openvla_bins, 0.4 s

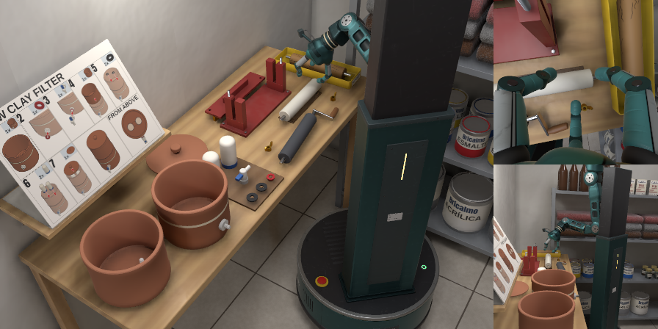R 222 -322 1996, -19 45 87, 94 -17 29, 65, tips 0 -40 153, 35 20 153, -35 20 153. Base. Camera 2021, -6 -73 -68

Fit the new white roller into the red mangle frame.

118 163 98 96 121 103 111 128 128 128 128 128 128 128 128 128 128 128 128
